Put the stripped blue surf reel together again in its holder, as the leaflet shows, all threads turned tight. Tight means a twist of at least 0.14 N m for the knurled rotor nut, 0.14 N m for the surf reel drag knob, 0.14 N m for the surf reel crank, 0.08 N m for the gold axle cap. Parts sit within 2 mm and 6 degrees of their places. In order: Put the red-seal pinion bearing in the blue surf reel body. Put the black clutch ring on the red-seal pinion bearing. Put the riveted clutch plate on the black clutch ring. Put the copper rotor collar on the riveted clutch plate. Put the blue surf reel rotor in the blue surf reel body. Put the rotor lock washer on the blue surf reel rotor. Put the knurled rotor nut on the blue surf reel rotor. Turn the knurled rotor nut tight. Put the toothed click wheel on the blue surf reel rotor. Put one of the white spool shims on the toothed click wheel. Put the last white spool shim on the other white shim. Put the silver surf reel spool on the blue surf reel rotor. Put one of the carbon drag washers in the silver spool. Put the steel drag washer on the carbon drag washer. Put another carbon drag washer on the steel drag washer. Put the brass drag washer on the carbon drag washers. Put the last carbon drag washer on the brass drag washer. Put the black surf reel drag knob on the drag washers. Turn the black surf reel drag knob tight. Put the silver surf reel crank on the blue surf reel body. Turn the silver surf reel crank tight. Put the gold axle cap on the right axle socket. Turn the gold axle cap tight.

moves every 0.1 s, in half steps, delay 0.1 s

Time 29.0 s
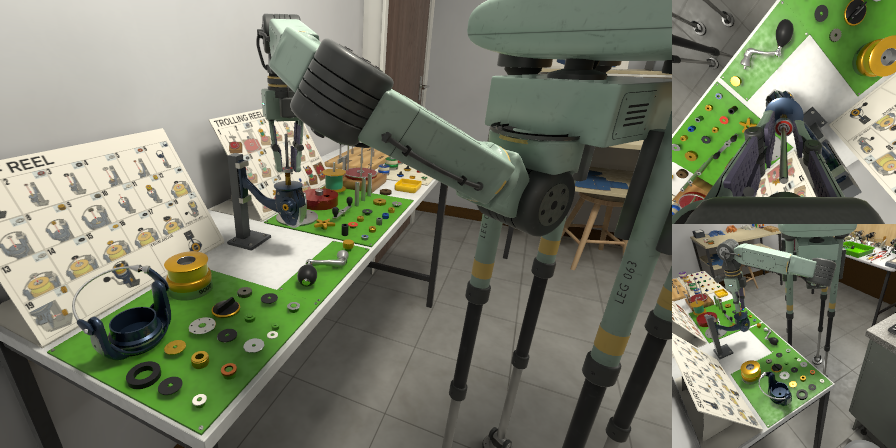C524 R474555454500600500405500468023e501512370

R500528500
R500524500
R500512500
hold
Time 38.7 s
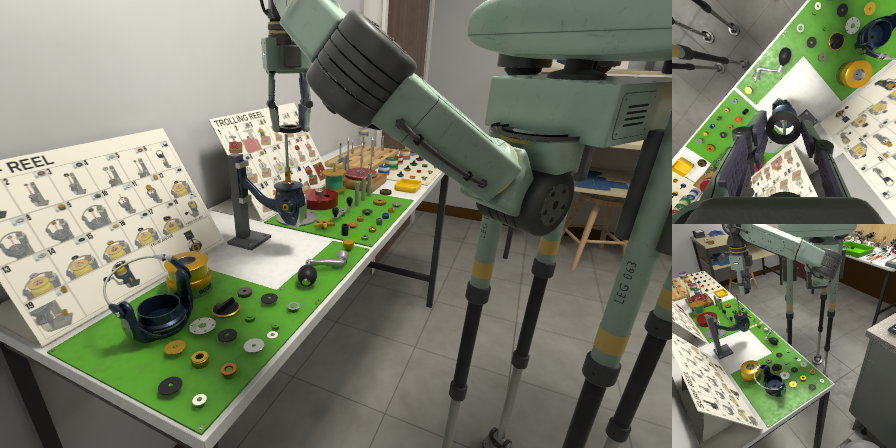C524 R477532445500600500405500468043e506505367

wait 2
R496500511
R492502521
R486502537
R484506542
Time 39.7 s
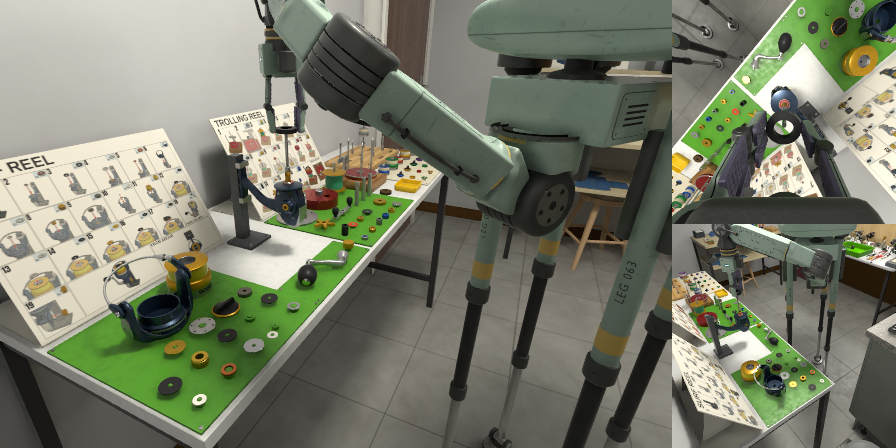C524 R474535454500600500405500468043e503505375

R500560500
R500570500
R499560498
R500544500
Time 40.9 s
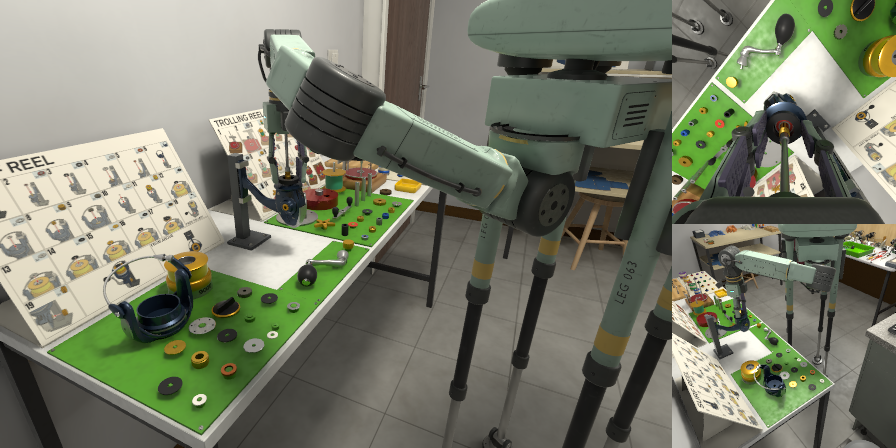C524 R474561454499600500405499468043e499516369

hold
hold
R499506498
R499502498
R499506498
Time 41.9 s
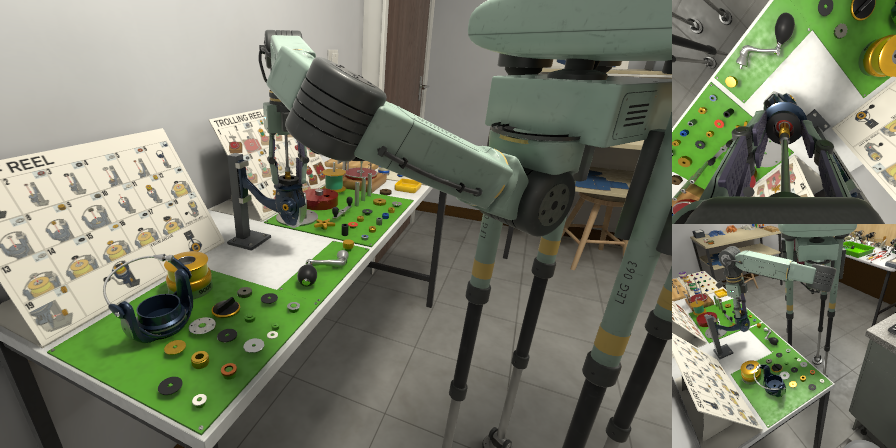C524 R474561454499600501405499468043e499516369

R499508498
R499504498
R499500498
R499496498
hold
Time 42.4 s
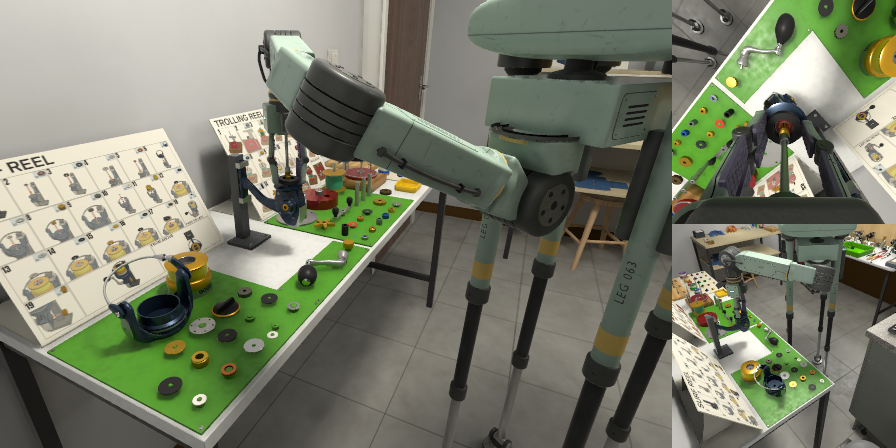C524 R474561454500600500405500468043e499516369

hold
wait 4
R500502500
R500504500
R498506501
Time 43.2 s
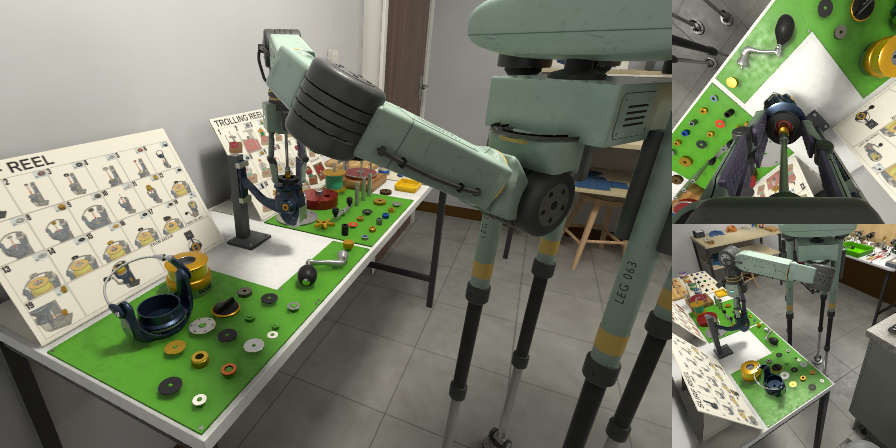C524 R474561454500600500405500468043e499516369

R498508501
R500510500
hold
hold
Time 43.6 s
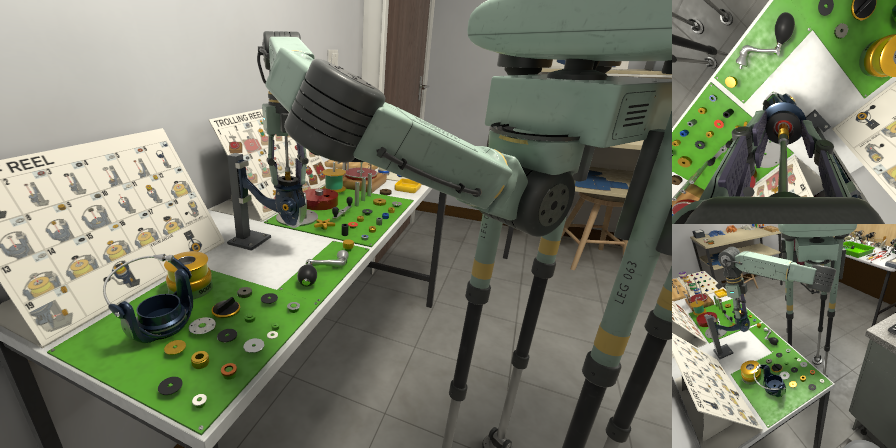C524 R473562454500600500405500468043e499517369

R500508500
hold
hold
R500508500498500501510
R500508500498500501506
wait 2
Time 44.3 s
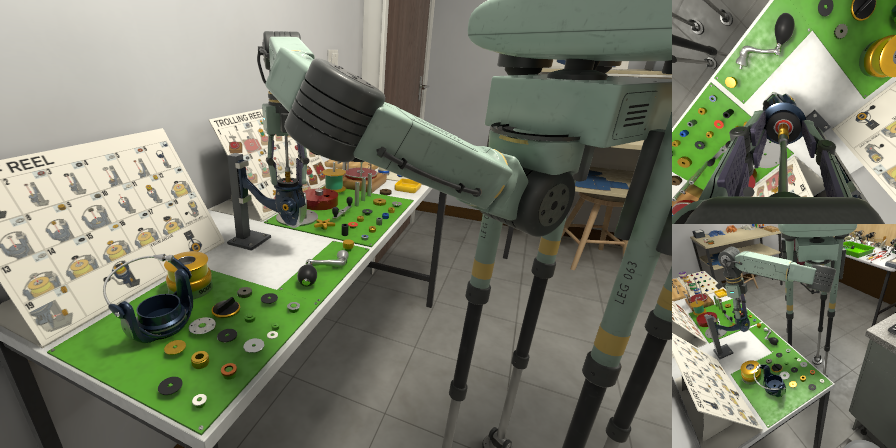C524 R473562454500600500405500468050e499516369

R500500500
R500488500
R500462500500500500500
R500430500
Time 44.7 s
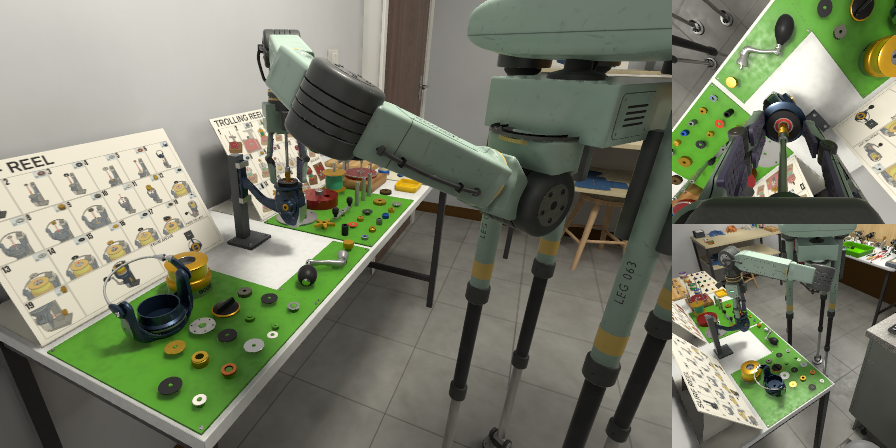C524 R473560454500600500405500468049e499516369

R502408499
R500398500
R499410498
R497430495500504500500
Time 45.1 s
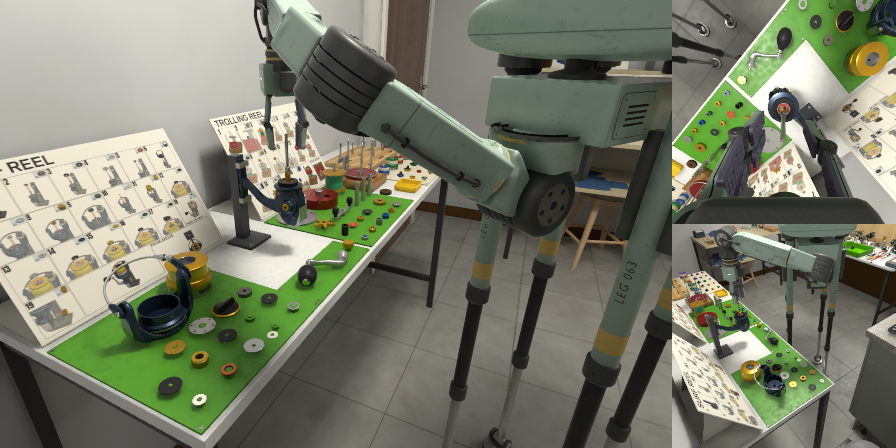C524 R473540454500600500405500468049e502508372

R493458479500514500500
R483478459498526501500
R474494435498538501500
R467502414500550500500
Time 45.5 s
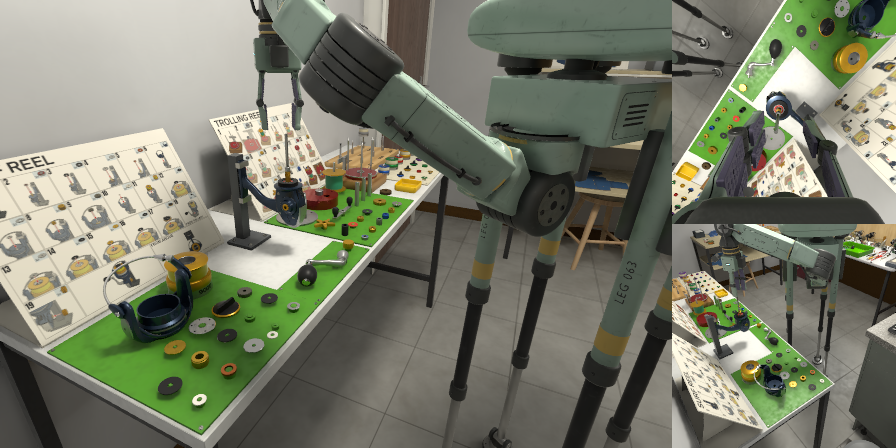C524 R471532448500600500402500481049e504506372

R462516403500558500500
R464536402500562500500e514538434
R468556407498560501500e524532432
R472572416498556501500e529528434
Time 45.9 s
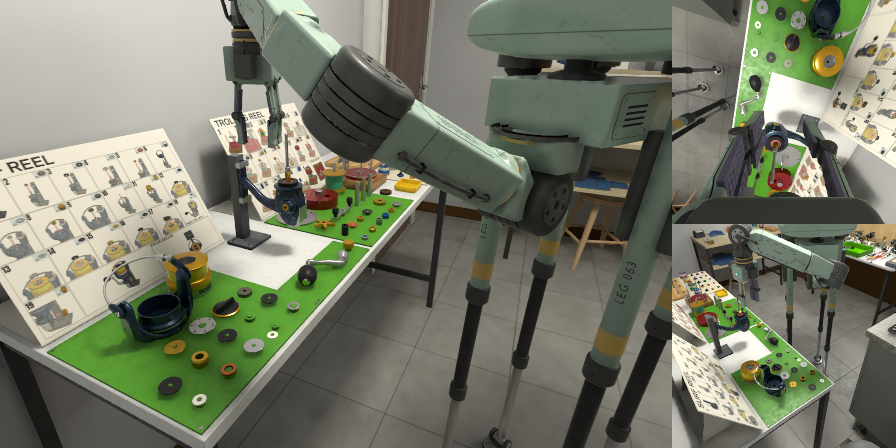C524 R463537427500600501403500524049e505514359

R475582421500554500500e528534436
R476584425499552498500e529530443
R476586423500552500500e526540446
R477584427500550500500e530532451
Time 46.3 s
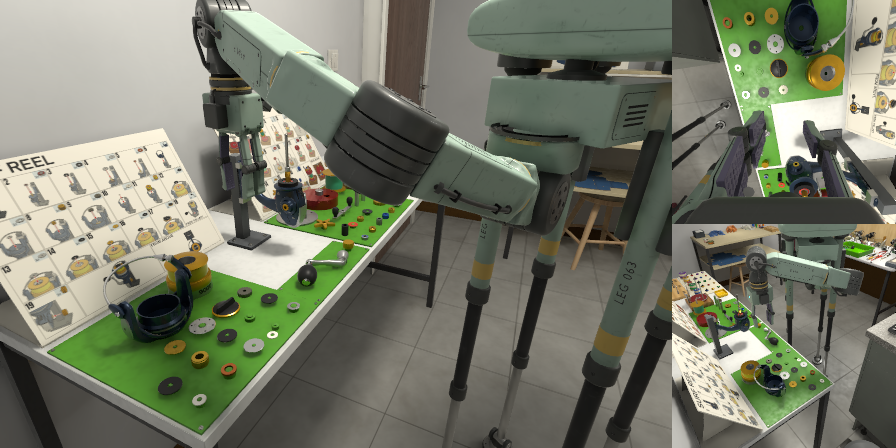C524 R458555410500600500420500560049e511521345

R476586425498550501500e530532455
R476582425498552501500
R477584427500552500500
R475588428500550500500
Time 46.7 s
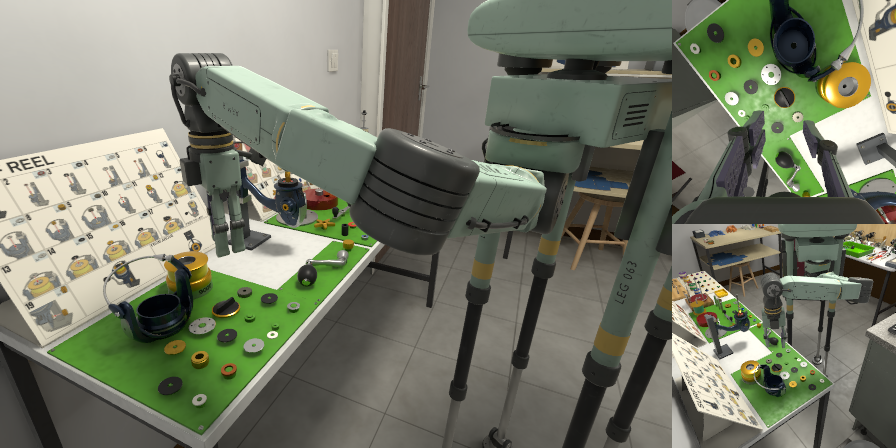C524 R452573394500600500449500586049e517529335

R474584439500538500500
R472580458498526501500
R474562477499514503500
R482542491
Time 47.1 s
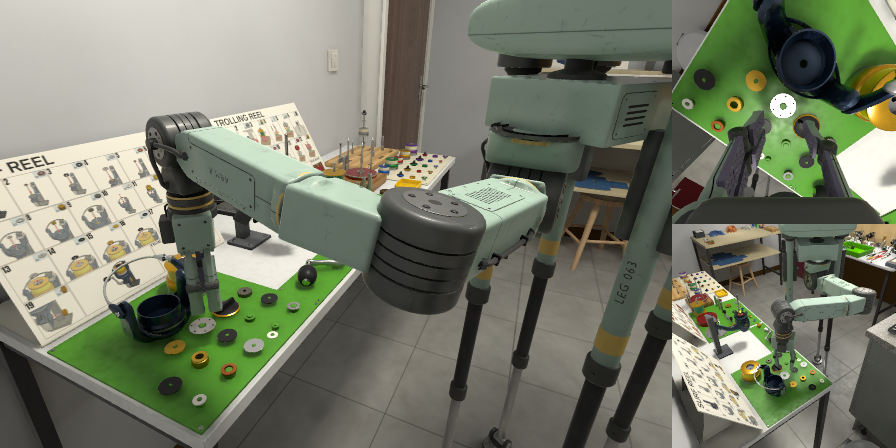C524 R446591383501600500472500596049e519541330

R491520495
R496510500
R497504499
R498502501
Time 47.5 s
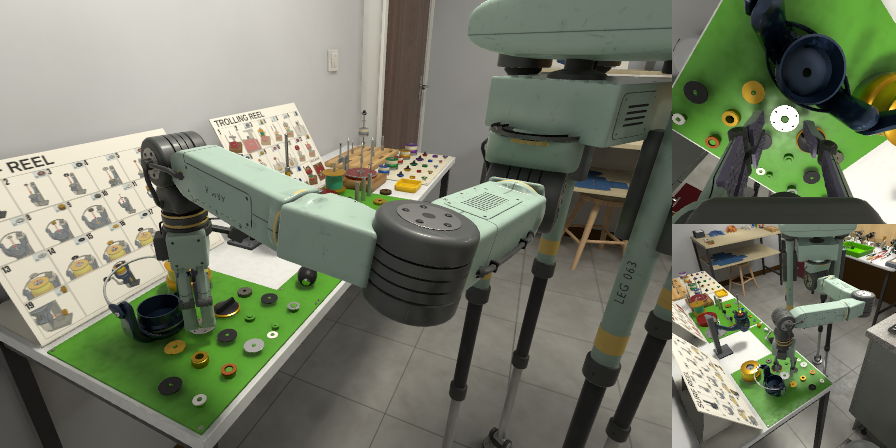C524 R445596382500600500473500596049e518545330

hold
hold
R500500500
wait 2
R500512500
R500524500
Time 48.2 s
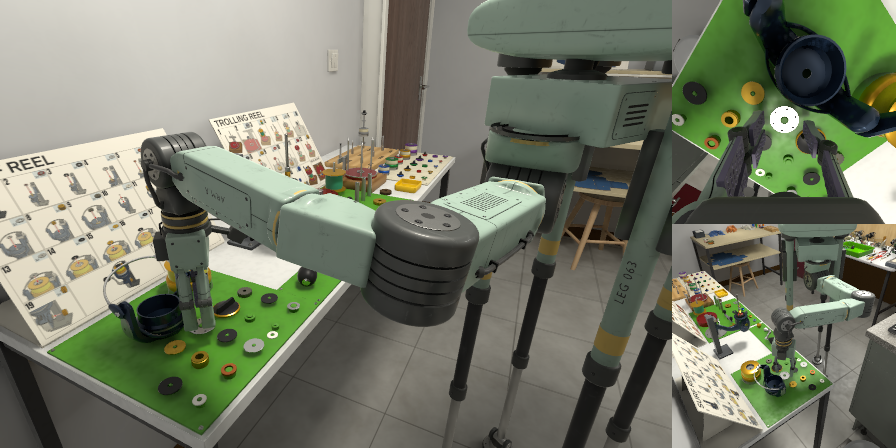C524 R444596382500600500473500596049e518545330

R500528500
R500522500
R500514500
hold
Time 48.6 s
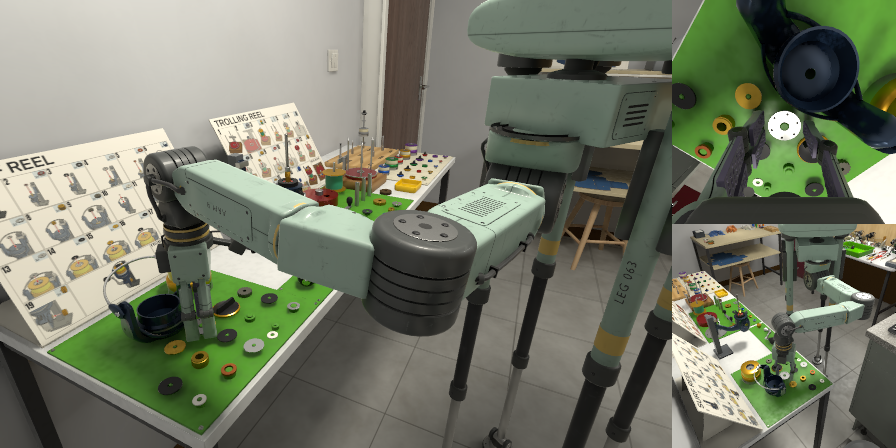C524 R444601382500600500473500596049e518547330

hold
R500500500500500500487
hold
hold
hold
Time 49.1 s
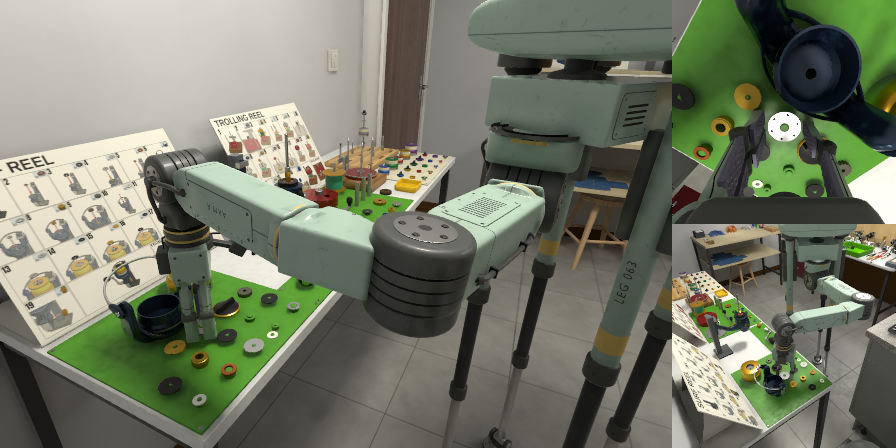C524 R444602382500600500473500596045e518547330

hold
hold
R500500500500500500494
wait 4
R500486500
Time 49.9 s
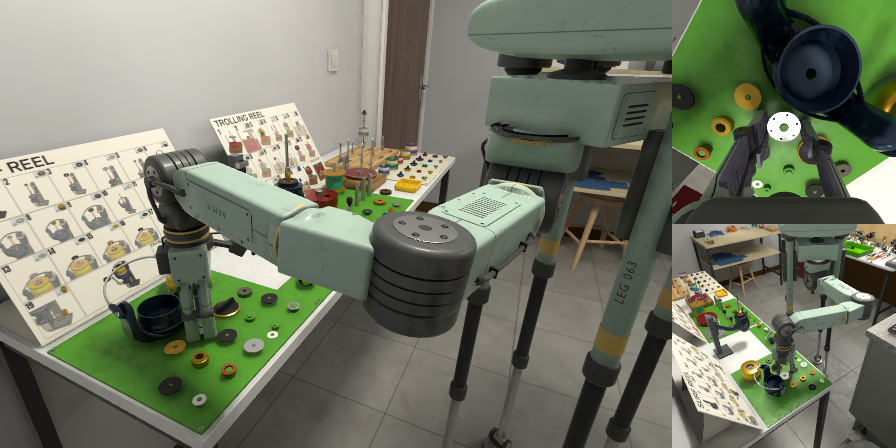C524 R444602382500600500473500596041e518547330

R500470500
R501448502500498500500
R503432507500492500500
R511426524499478498500
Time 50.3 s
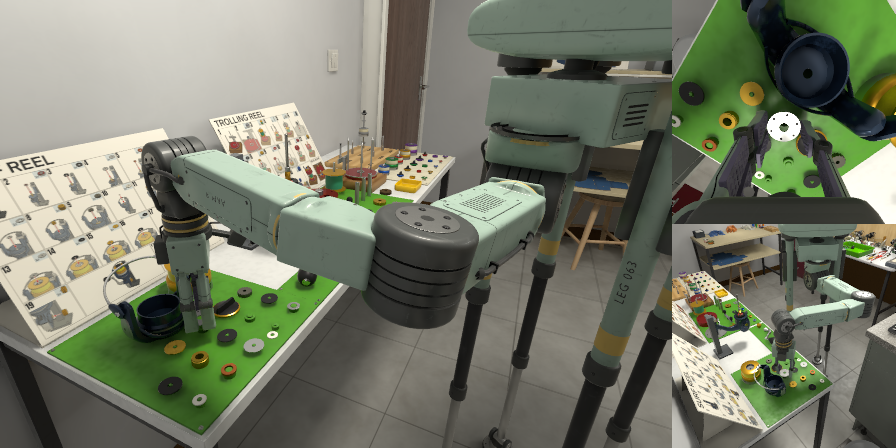C524 R444595382500600500472500596041e518544330

R519428542499462498500
R528424555500446500500
R533422562500438500500
R536418567502434499500
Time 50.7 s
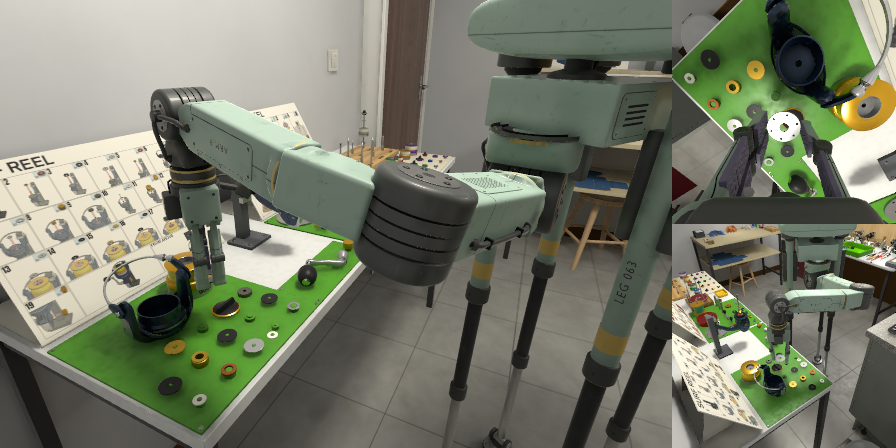C524 R448579390500600500448500585041e517535333

R534420568502434499500
R533418566502434499500
R534418568502432499500
R533418566500432500500
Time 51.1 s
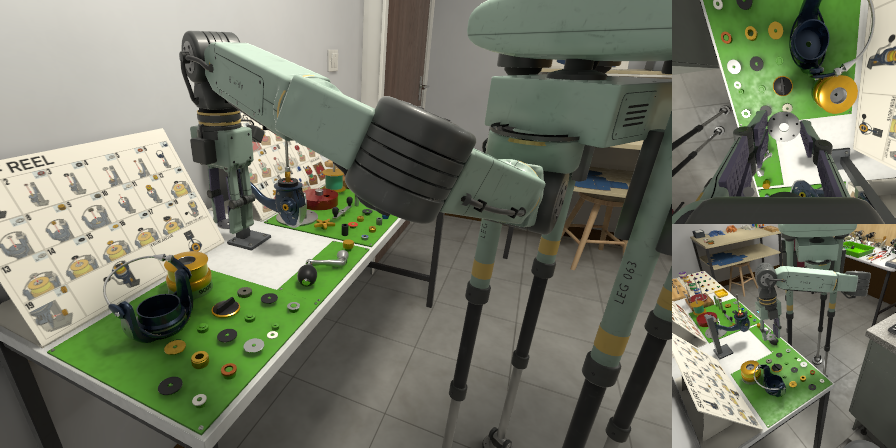C524 R456562404500600500414500551041e516521340

R533420566500434500500
R535420570502434499500e491456546
R536422574502436499500e477476550
R539436579500446500500e474478554
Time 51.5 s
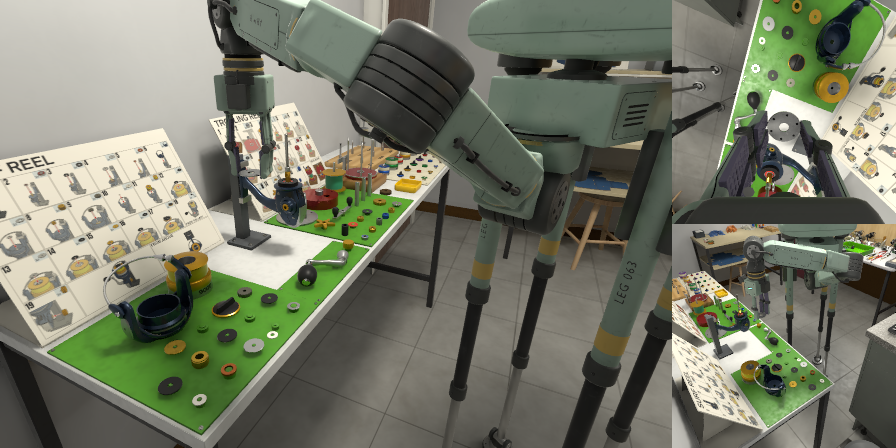C524 R463544419499600500400499503041e515508349

R545450587499456498500e474480558
R545468587500472500500e471490555
R537486575500486500500e478492548
R524496553502494499500
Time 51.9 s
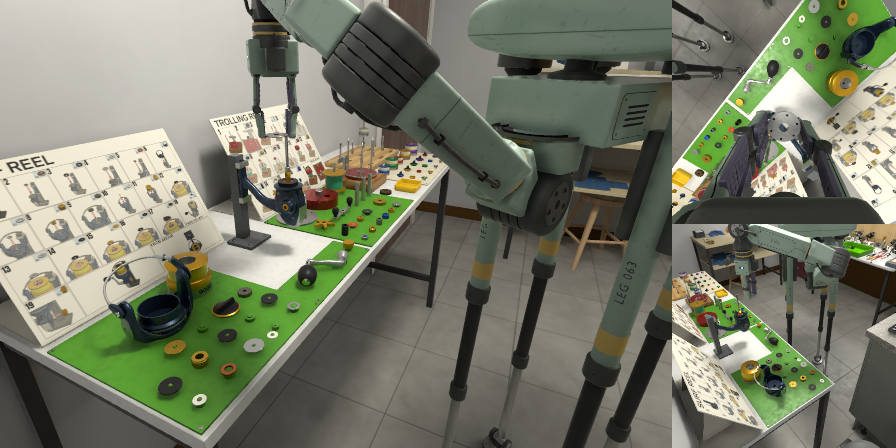C524 R473532437499600499404499471041e510504361

R513500529
R509500514e493504508
R505500506e489512505
R502500504e486516504
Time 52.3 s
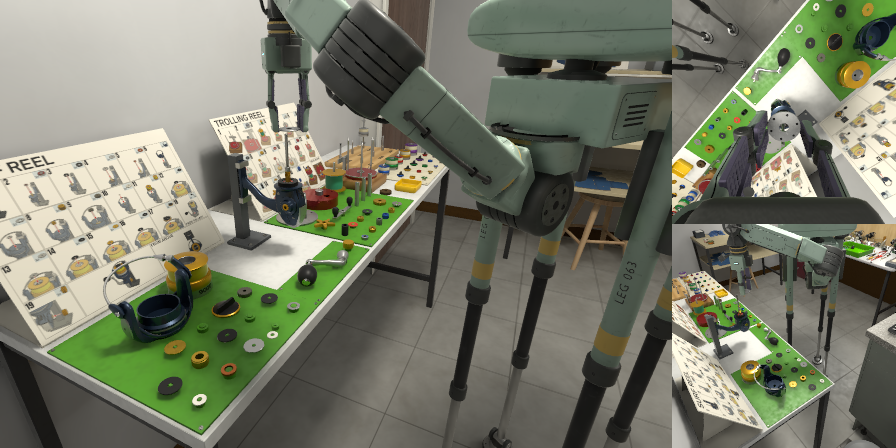C524 R477532445500600500405500468041e508503366

Re486516504
hold
hold
hold
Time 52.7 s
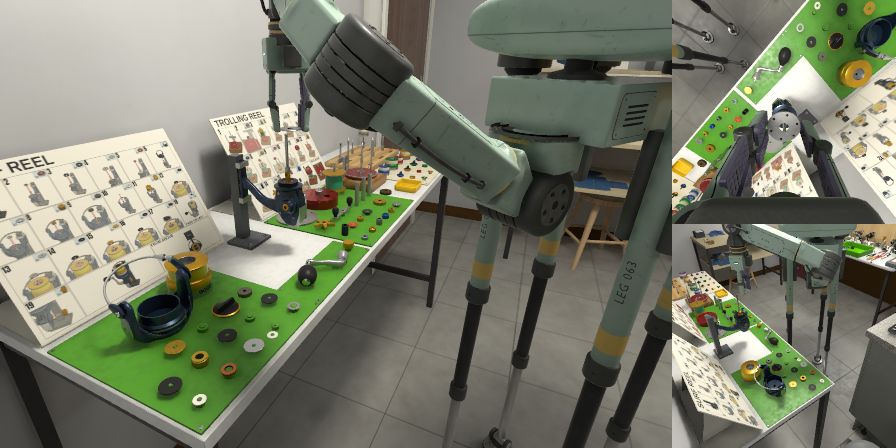C524 R477532445500600500405500468041e505506367

R495502513
R489504525
R486506537
R485510544
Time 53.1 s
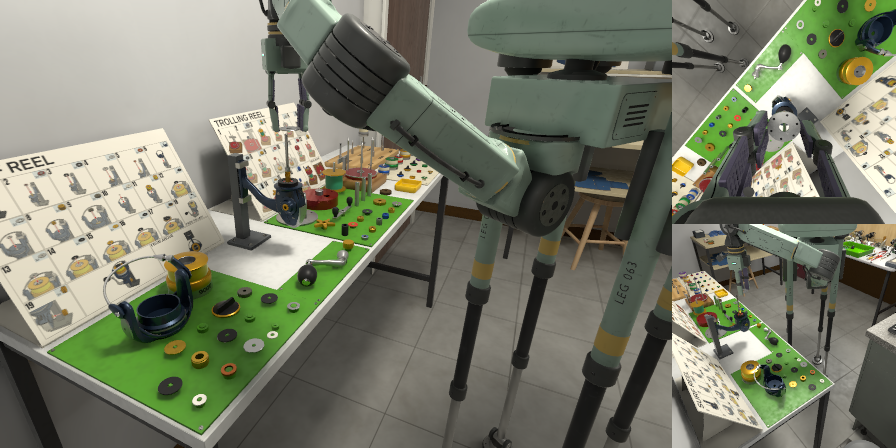C524 R476532448500600500405500468041e504506370

R488516532
R493524514
R497538503
R500552500
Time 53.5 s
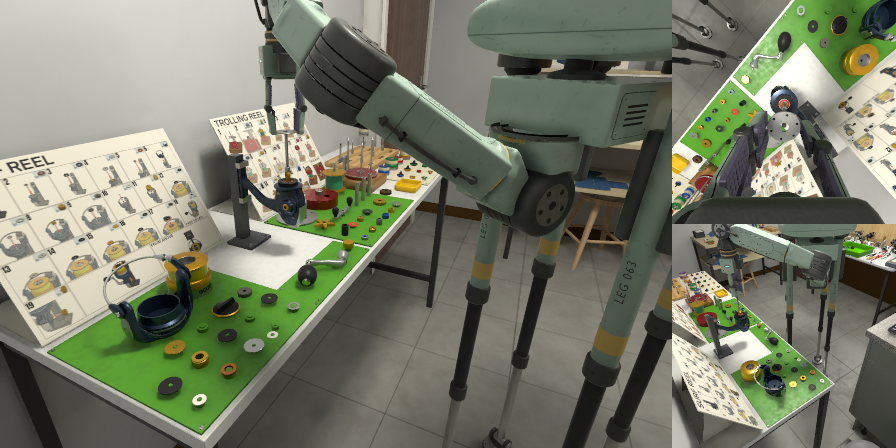C524 R473536455500600500405500468041e502507375

R500564500
R502570499
R500558500
R500542500
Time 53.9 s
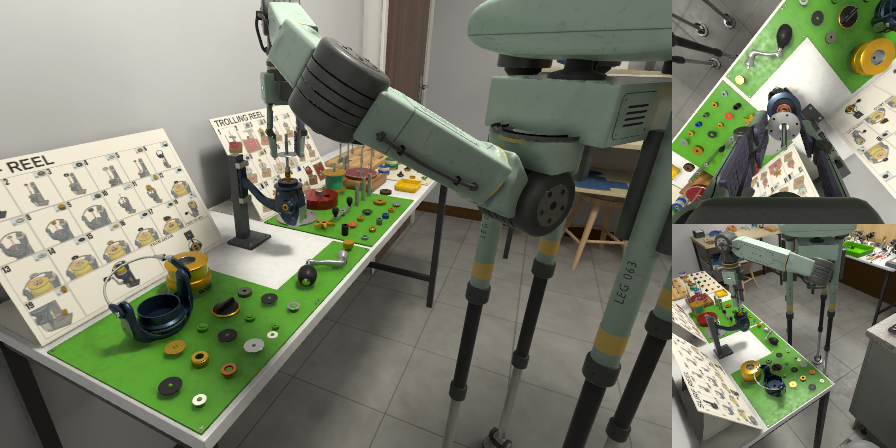C524 R473549455500600500405500468041e500512372

R500534500
R500532500
R500530500
R500526500
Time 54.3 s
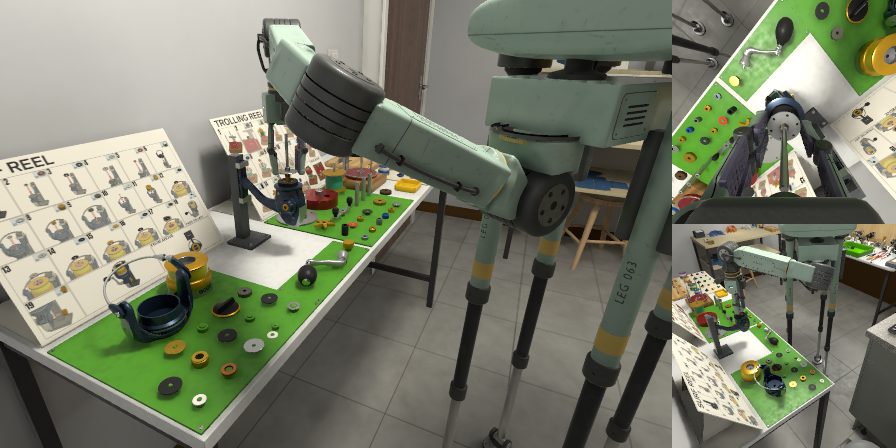C524 R473557455500600500405500468041e499516370

R500514500
hold
hold
R500502500500500500510
